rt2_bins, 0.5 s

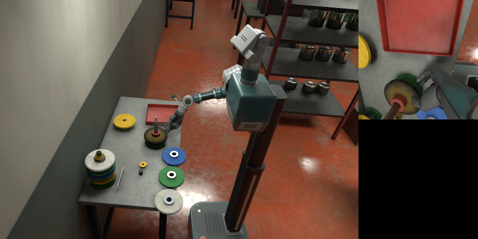R 386 -325 77, 68 68 -28, -5 -34 -94, 39, tips 15 29 124, 21 85 125, 4 82 126, -10 40 66, -21 39 60. Base. Camera 462 1032 1246, -9 -77 -63, -100 6 6

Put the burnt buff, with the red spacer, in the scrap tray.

0 138 137 131 128 128 128 151 128 128 128 128 128 128 128 128 128 128 128 128 128 128 128 128 128 128
